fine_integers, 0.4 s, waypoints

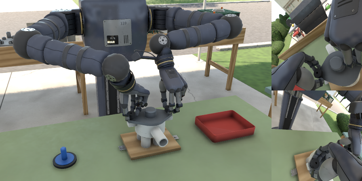R 512 -50 134, 0 -1 -100, -70 72 -1, 29, tips 15 24 124, 24 69 125, 5 68 125, -10 43 56, -22 42 51. L 507 86 134, -1 0 -100, -99 -14 1, 28, tips 16 -24 124, 24 -68 126, 5 -68 125, -11 -42 56, -22 -42 51. Base. Camera 1221 -242 558, -87 26 -42, 28 96 0
51200,-4961,13372,11777,-29112,134,2909,1513,2405,12419,2366,6863,12518,537,6765,12544,-1039,4332,5564,-2194,4204,5066,50681,8598,13364,23746,-20562,-120,2840,1582,-2418,12448,2413,-6763,12584,492,-6753,12540,-1055,-4249,5578,-2215,-4192,5105,0,0,0

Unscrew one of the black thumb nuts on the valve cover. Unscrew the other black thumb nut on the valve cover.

51189,-4994,13503,-268,-31460,7,3271,1525,2335,12424,2369,7041,12518,638,7000,12538,-981,3964,6217,-2108,3895,5585,50634,8621,13486,14041,-28060,-84,3279,1519,-2238,12453,2398,-7039,12587,542,-7117,12539,-1053,-4041,6320,-2144,-3957,5700,-11,0,-1
